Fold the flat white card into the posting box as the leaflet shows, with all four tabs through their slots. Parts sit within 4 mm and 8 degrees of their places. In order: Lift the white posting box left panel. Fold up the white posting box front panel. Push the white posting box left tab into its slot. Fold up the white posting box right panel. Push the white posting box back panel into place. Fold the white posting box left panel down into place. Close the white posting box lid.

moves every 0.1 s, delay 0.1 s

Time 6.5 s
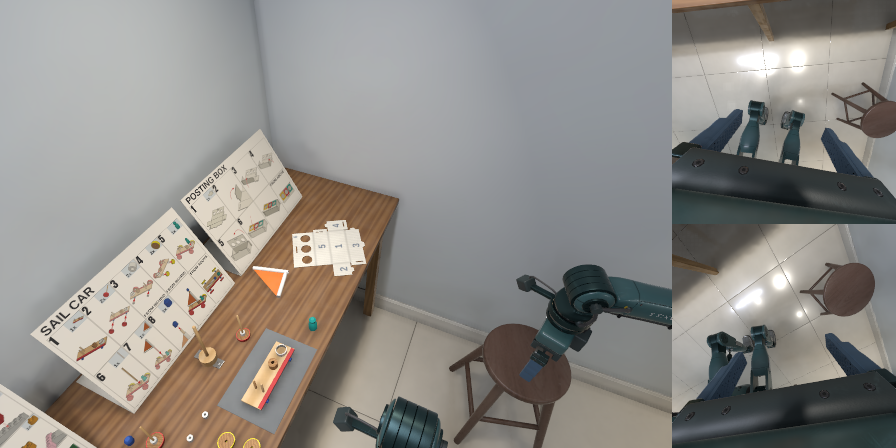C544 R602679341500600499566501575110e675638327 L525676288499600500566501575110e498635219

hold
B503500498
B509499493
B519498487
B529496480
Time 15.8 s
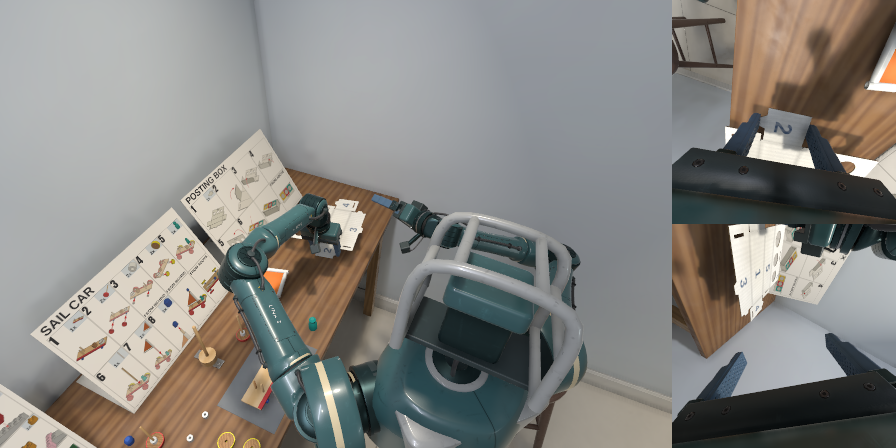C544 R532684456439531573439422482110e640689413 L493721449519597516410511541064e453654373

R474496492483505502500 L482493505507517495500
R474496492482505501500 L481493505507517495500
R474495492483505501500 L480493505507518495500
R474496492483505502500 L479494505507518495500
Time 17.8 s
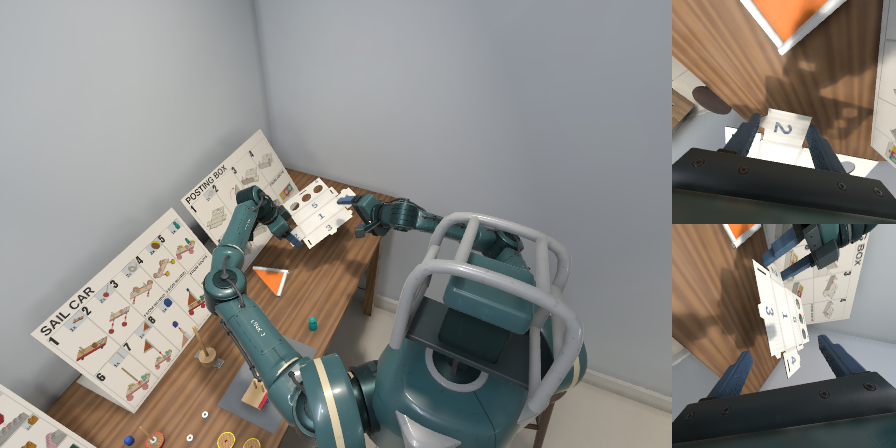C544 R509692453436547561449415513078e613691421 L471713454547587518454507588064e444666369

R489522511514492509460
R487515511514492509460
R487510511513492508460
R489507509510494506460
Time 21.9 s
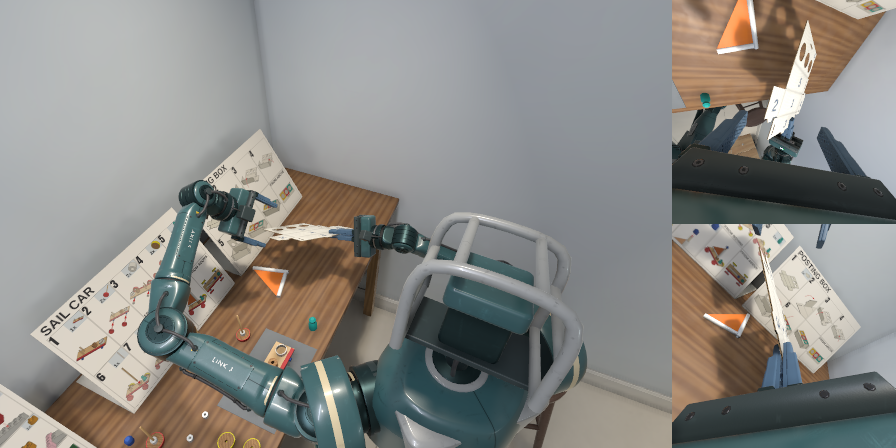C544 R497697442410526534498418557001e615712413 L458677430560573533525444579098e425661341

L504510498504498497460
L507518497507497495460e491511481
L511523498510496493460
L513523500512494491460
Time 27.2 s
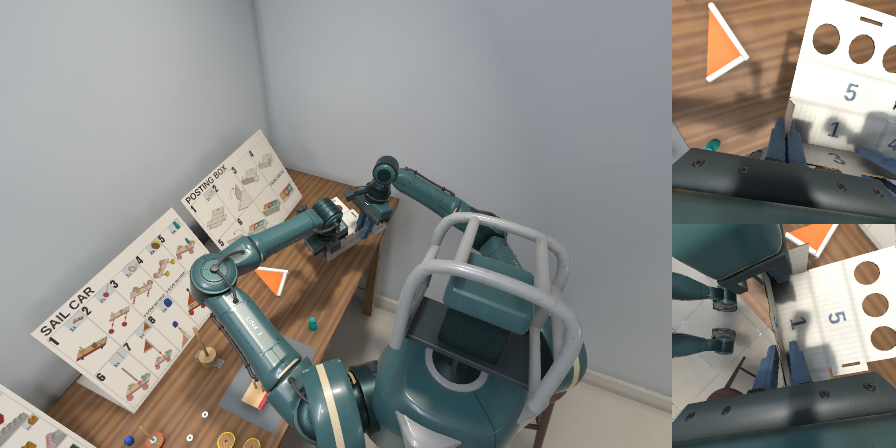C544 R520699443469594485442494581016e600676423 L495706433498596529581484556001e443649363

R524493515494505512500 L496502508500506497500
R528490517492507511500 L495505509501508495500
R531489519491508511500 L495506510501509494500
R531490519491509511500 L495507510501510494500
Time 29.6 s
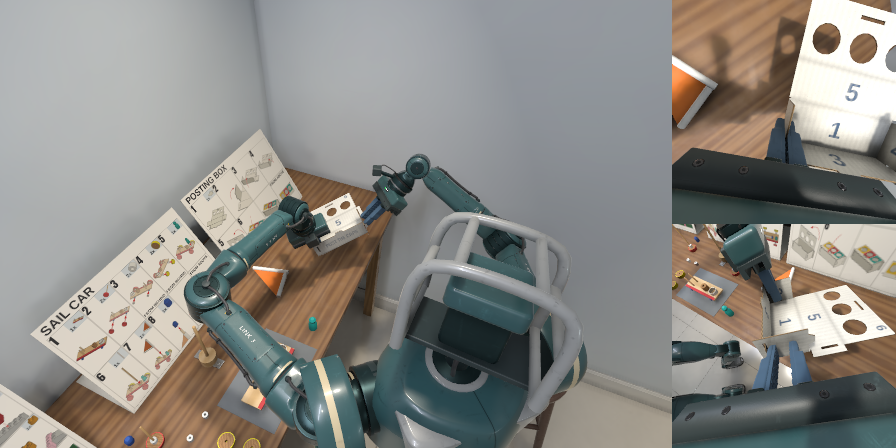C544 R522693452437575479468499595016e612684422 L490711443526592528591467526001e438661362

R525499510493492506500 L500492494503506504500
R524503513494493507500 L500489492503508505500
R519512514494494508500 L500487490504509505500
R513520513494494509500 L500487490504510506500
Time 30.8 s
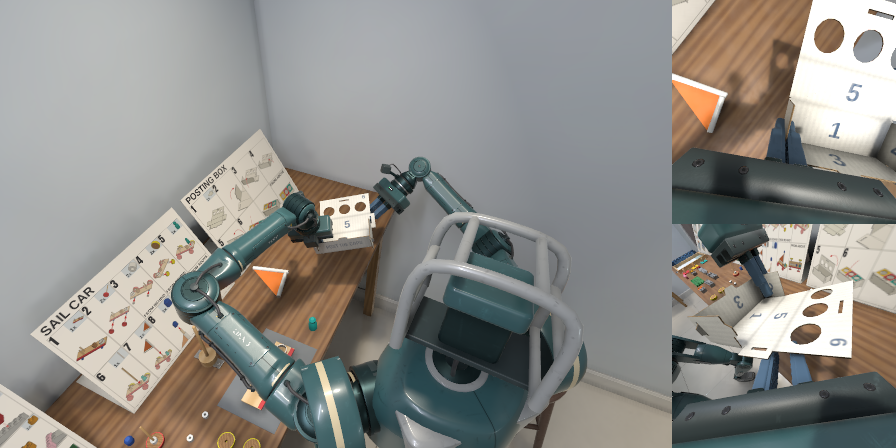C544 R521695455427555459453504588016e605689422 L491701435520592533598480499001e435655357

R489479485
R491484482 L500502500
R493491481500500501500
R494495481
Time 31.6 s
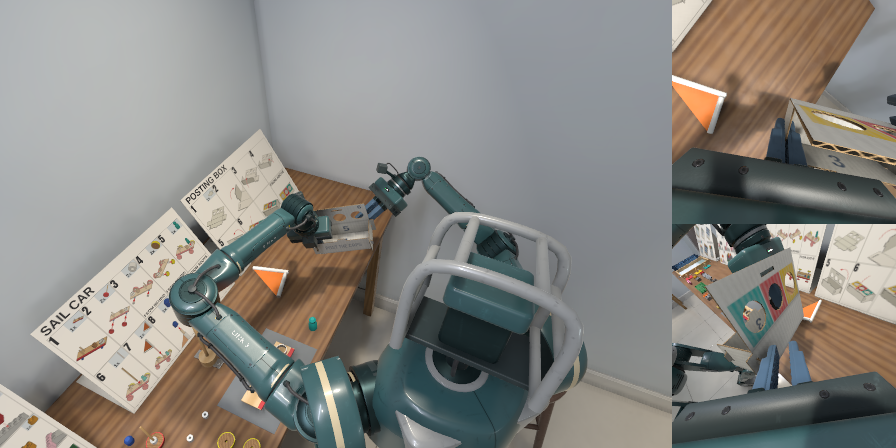C544 R518688444427555460454504589015e610690422 L491701435521592533598479496001e435656356

hold
hold
R506495505
R517489512
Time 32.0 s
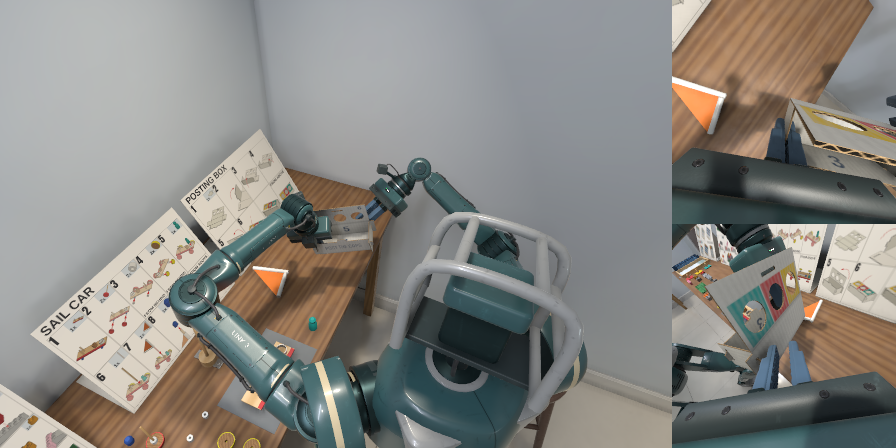C544 R518688444427555459454504589015e610690422 L491701435521592533598479495001e435656356

R530482517
R537480518 L500502501499497501500
R536481514 L501507503498493502500
R528486507 L503513506497488502500
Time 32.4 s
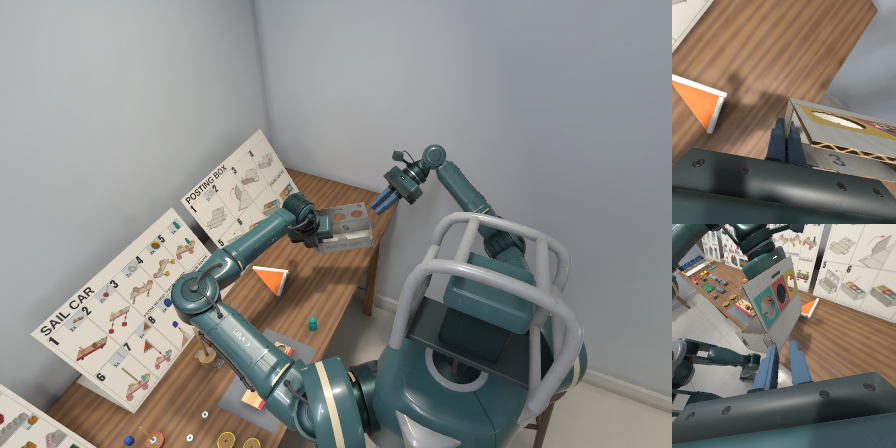C544 R533679451427554459453504588016e614685422 L491703436517593532598481504001e436655358

R516493503 L504517509496484503500
L504518509495483503500
L504518508495483503500
L503518507496482503500
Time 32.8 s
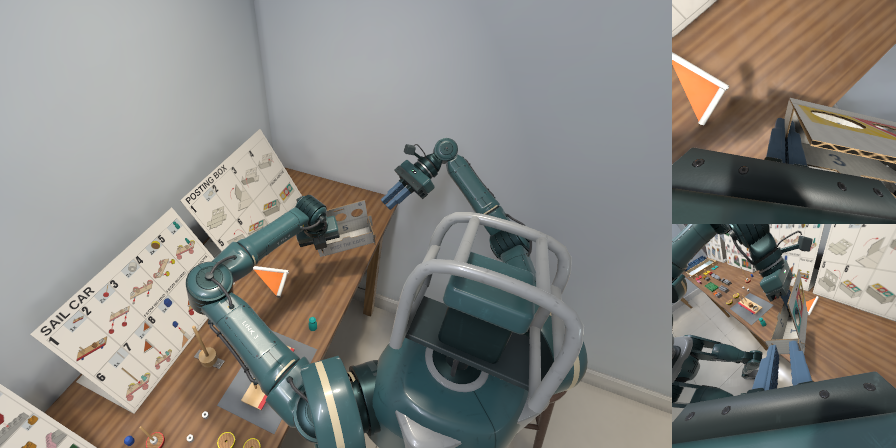C544 R535678452427554459453504588016e616684422 L493711440506596529595486529001e442655365

L503518506496482503500
L503518506495483502500
L503521507495483502500e519502516
L503525506495483503500
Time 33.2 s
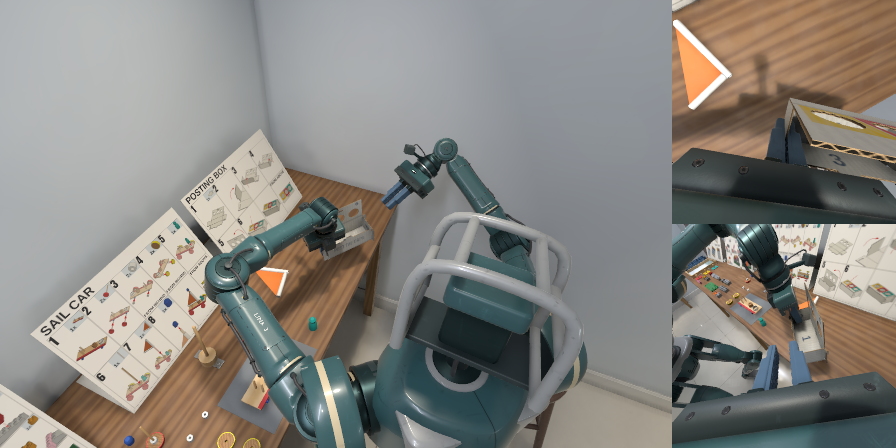C544 R535678452427555459453504588016e616684422 L494718442497597523586491550001e449656371

L502526504495483503500
L501525502495483503500
L500523501496482503500
L500523500496483503500
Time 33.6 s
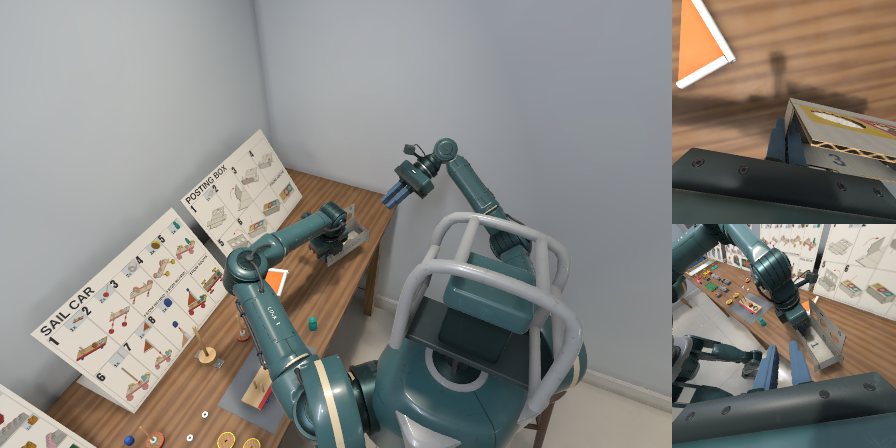C544 R535678452427555459453504588016e616684422 L494728443488598514571499570001e456660377

L500524500497487502500
L500524500498492501500
L500520500
L500514500
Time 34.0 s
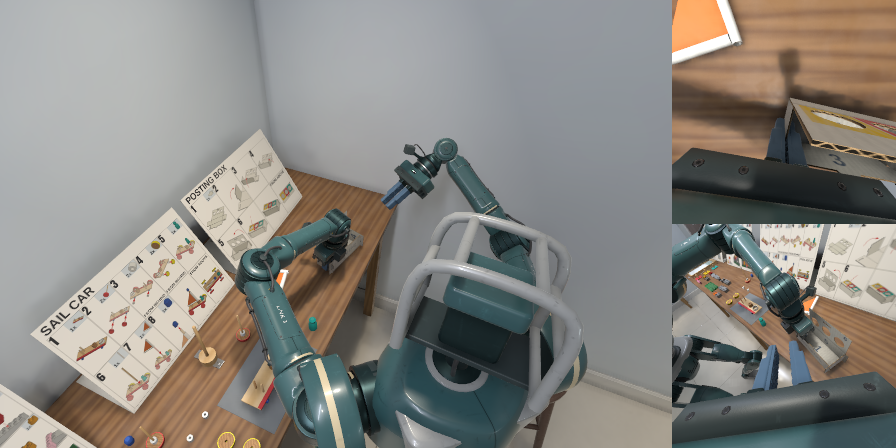C544 R535678452427554459453504588016e616684422 L494737443484598509561503579001e460665380

L500508500
hold
hold
L500503499499500500515
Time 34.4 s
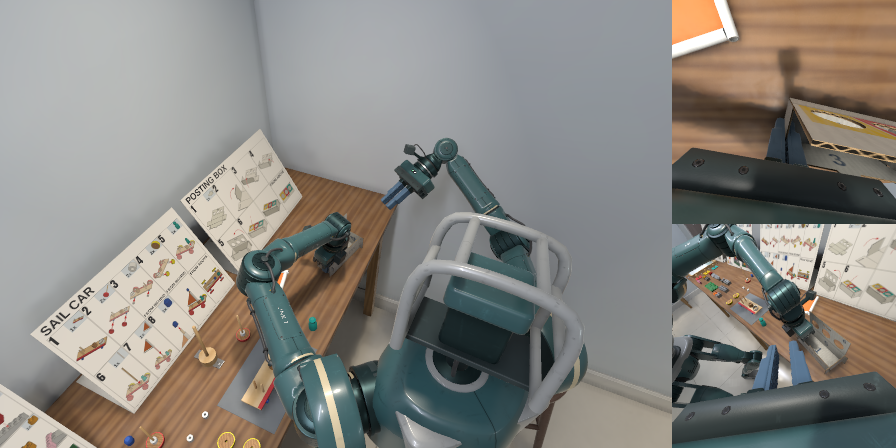C544 R535678452427554459453504588016e616684422 L494739443484598509561502579001e460665380

hold
L500501500
R500499500
L500497500
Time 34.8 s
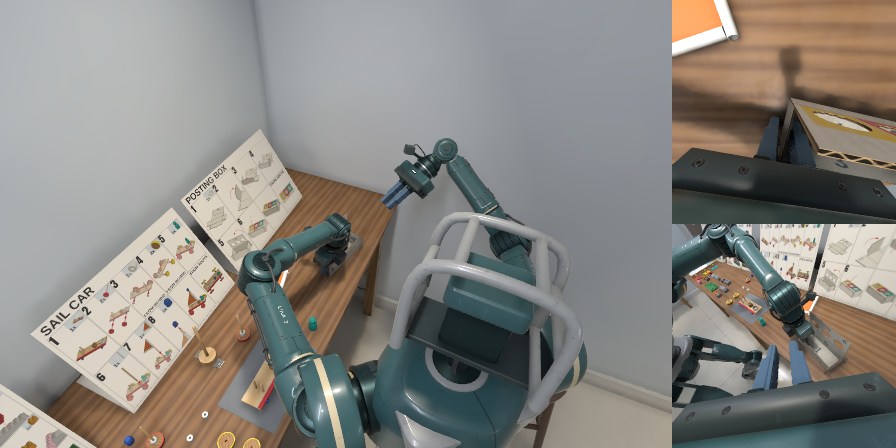C544 R535678452427554459453504588016e616684422 L494739443484598508561503579016e460666380

L500486501501500498500
L500471502501501496500
L501457505499501494500
L503449508496500493500
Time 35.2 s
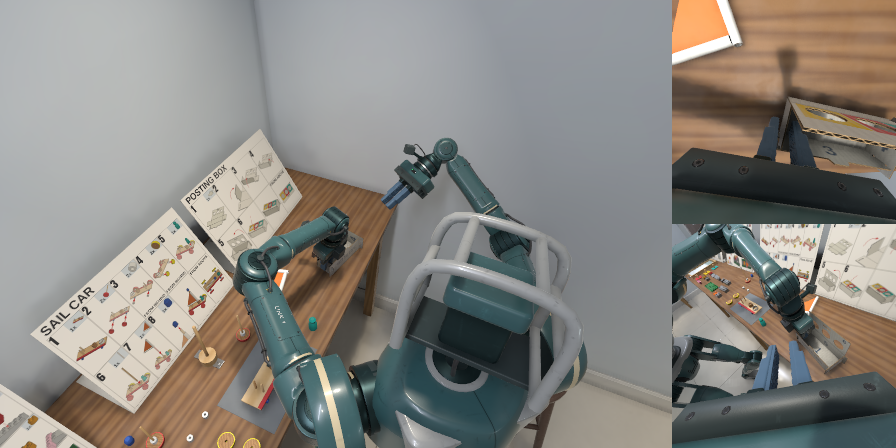C544 R535678452427554459453504588016e616684422 L494729444489599509562500579016e458661379

L503446513494500493500
L502449517494500493500
L496460522494500493500
L490475525495500494500
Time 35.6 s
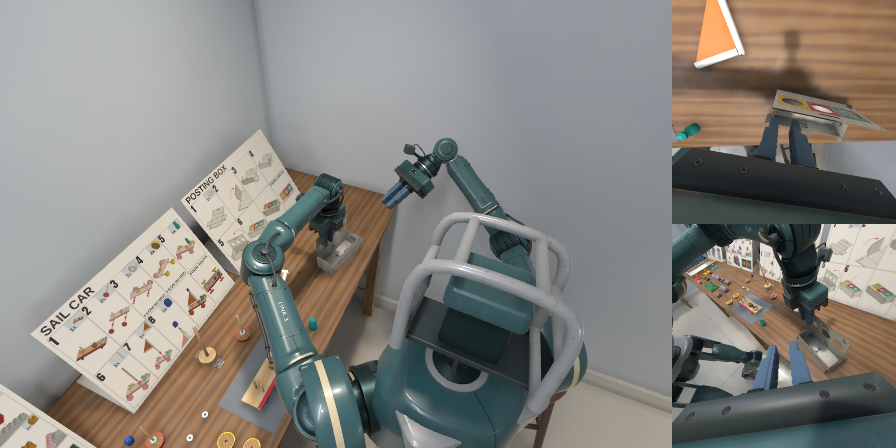C544 R535678452427555459453504588016e616684422 L494707452501600499562500579016e466657381

L490494521
L493507514
L496512507
L499510502
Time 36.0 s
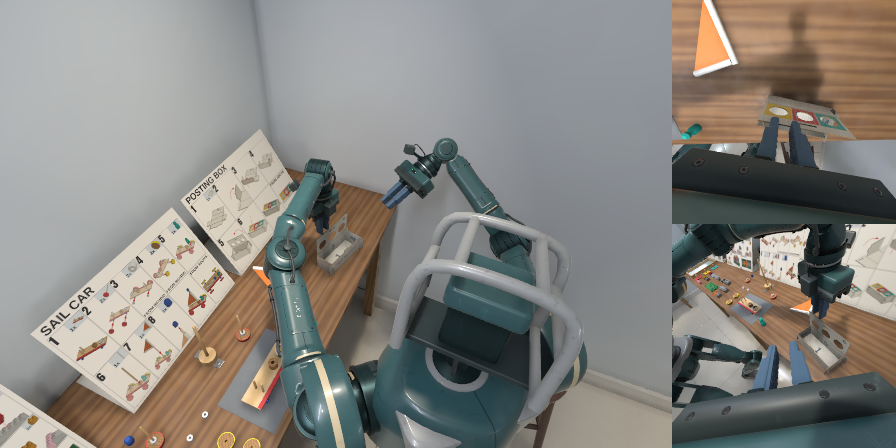C544 R535678452427555459453504588016e616684422 L492708457503600498562500578016e475660385

L504507497500500500500
L508504494
L512505491499500499500
L514507489
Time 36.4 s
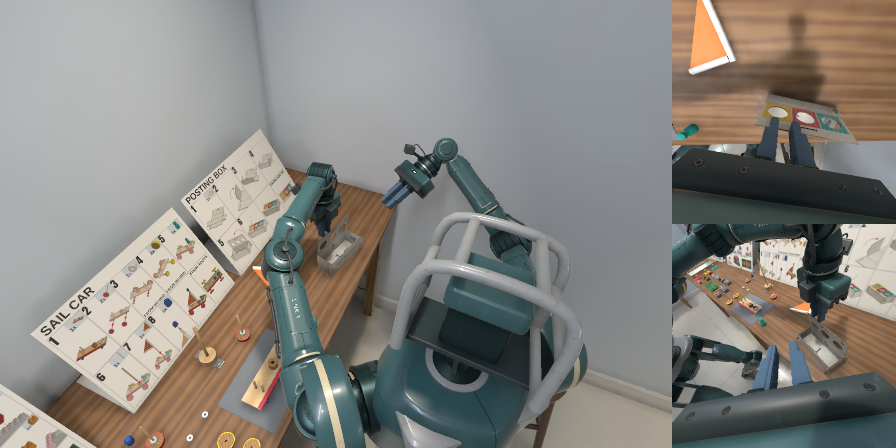C544 R535678452427554459453504588016e616684422 L495710455503600498562500578016e472660384

L516511487499500498500
L516514487499500498500
L515517488498500498500
L512519490
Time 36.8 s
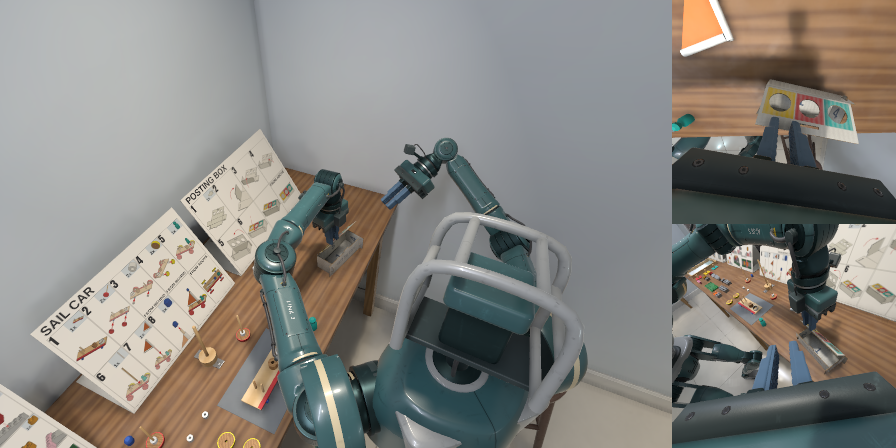C544 R535678452427554459453504588016e616684422 L502715449506600496562500578016e468661383

L510520492499499499500
L509520493499499499500e498504500
Re503497500 L507520494499500499500e498505500
L505519496
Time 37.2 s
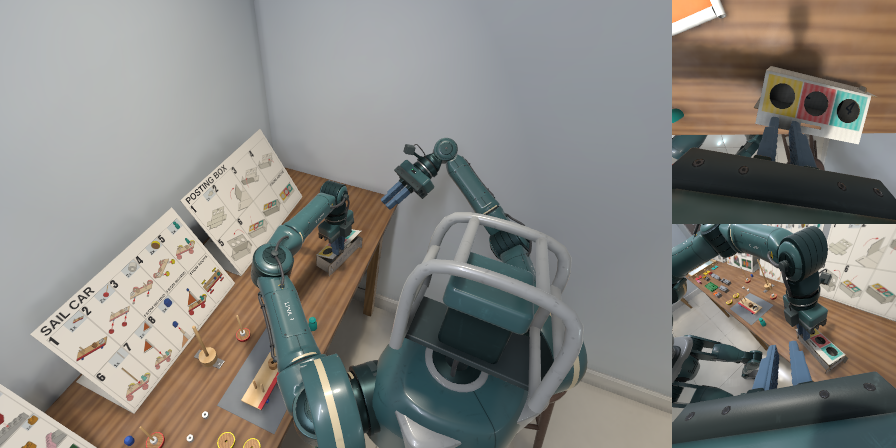C544 R535678452427555459453504588016e616684422 L505723447507600494562500579016e467663383

L502517498501500502500
L500514500503500504500
L500509500503500504500
hold
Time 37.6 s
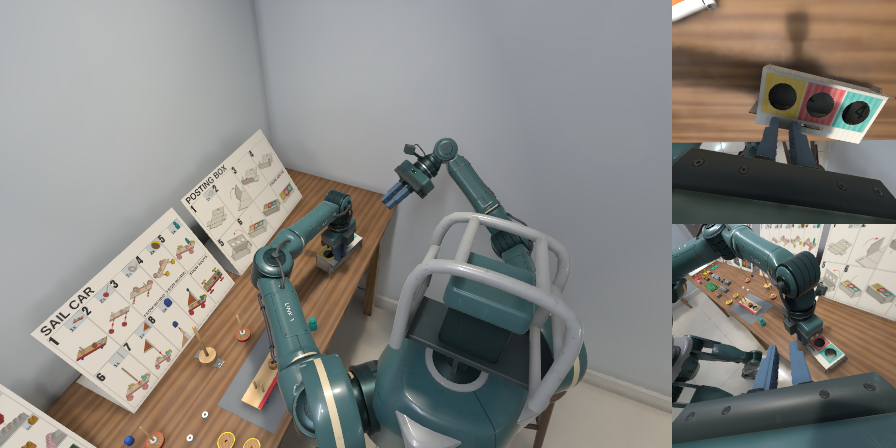C544 R535678452427554459453504588016e617683422 L505727446503600498562500579016e467665383

hold
hold
R500500500500500500540 L500492500500500500540
R500500500500500500540 L500480500500500500540
R500500500500500500540 L499466500500500500540
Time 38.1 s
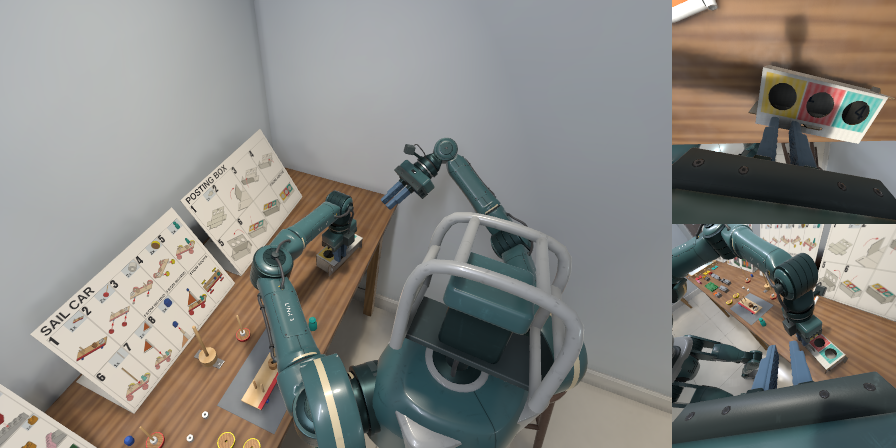C544 R535678452427554459453504588030e617683422 L505724446502600498562500579027e467663383

R500500500500500500540 L499459500500500500540
R500500500 L500455501500500500533
L501454501
L501454500
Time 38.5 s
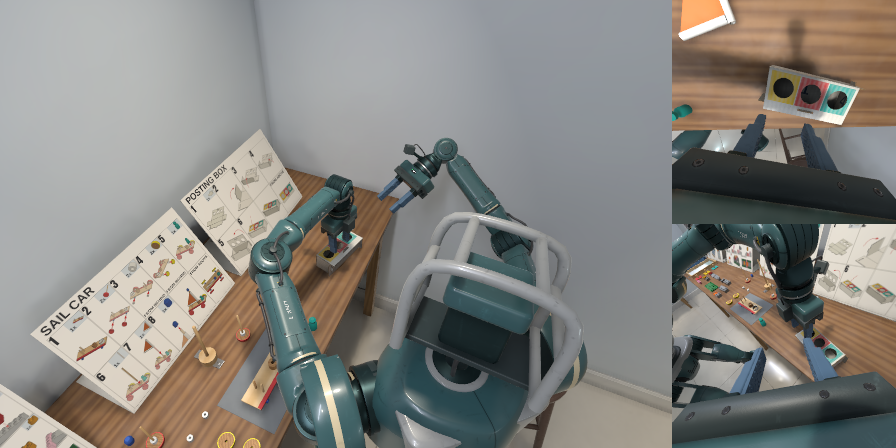C544 R535678452427554459453504588062e617683422 L505709447502600498562500579059e468655382

L500457500
L500466500
L500476500
L500488500
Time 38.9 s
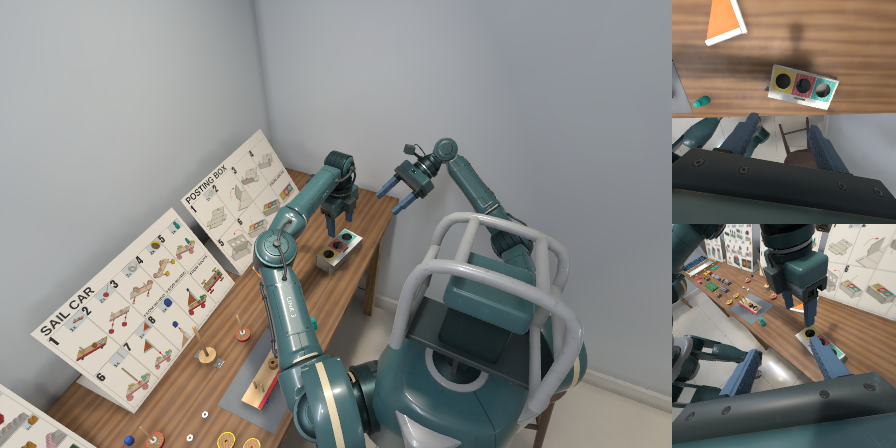C544 R535678452427554459453504588070e617683422 L505692446502600498562500579069e471649381

hold
hold
hold
hold
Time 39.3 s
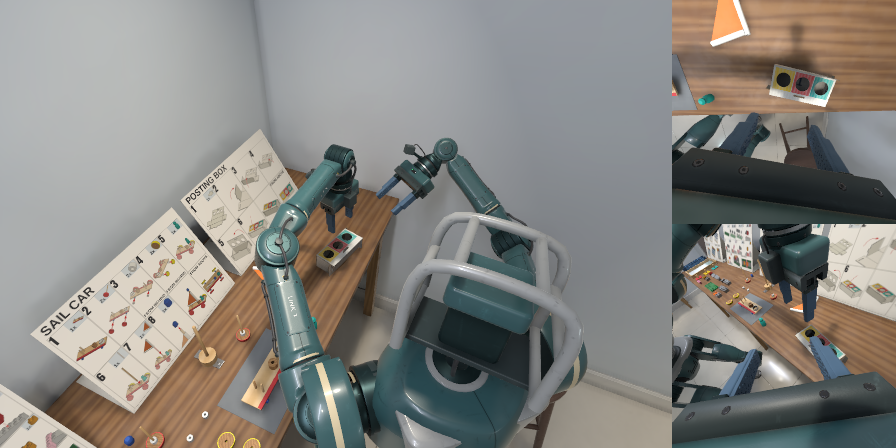C544 R535678452427554459453504588070e617683422 L505691446502600498562500579069e472648381

hold
hold
hold
hold
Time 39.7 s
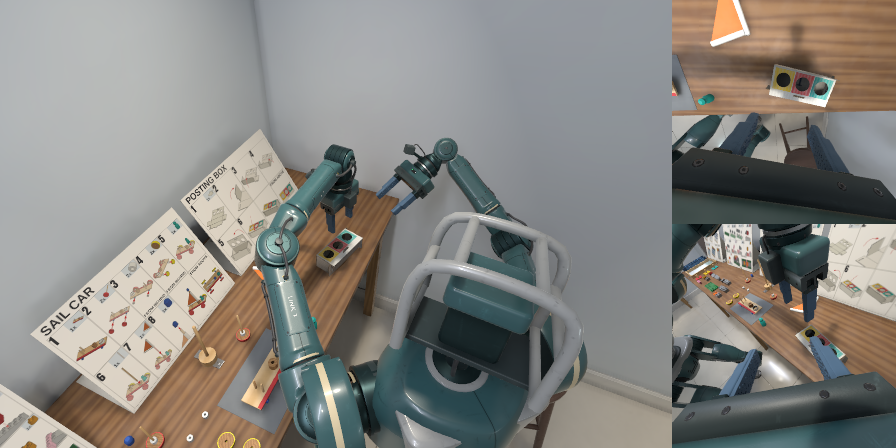C544 R535678452427554459453504588070e617683422 L505691446502600498562500579069e472648381

hold
hold
hold
hold
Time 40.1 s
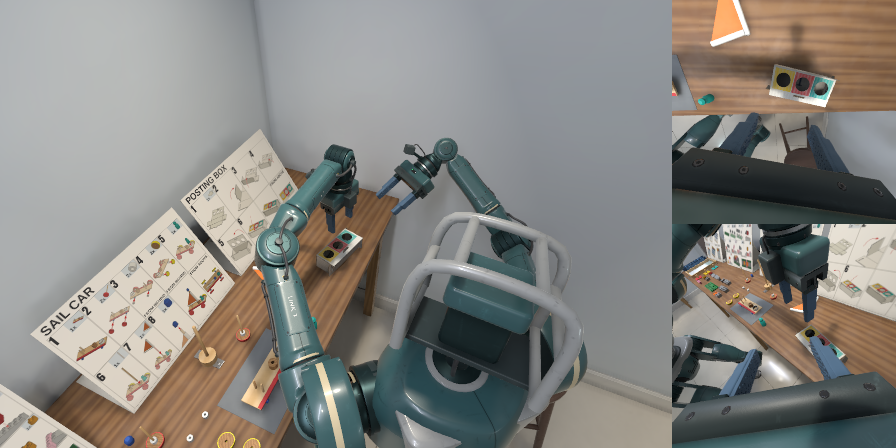C544 R535678452427554459453504588070e617683422 L505691446502600498562500579069e472648381

done
